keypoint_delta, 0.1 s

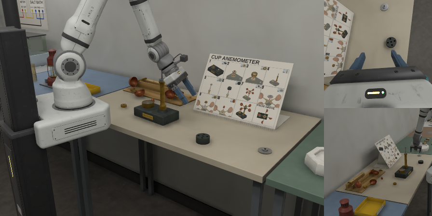R 104 431 1310, 56 81 -17, -44 12 -89, 77. Base. Camera 594, -1 34 94, 100 2 0

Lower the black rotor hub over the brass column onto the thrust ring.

R522544462497506491503491487 B500500500
